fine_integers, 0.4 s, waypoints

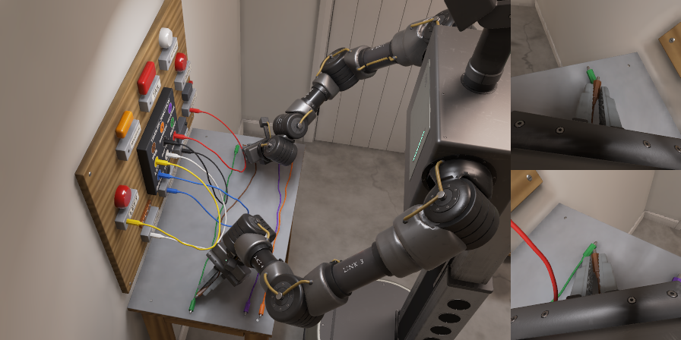R 561 -253 905, 57 -51 -64, -69 -72 -4, 11. L 570 251 906, 56 53 -64, 80 -55 24, 11. Base. Camera 329 861 2198, 11 -62 -78, -98 -20 1
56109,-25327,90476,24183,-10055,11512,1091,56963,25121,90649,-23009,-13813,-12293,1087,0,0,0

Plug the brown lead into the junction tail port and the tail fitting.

51427,-22554,93696,26960,-7232,12976,589,50881,21207,94584,-25546,-13507,-14699,559,0,0,-1
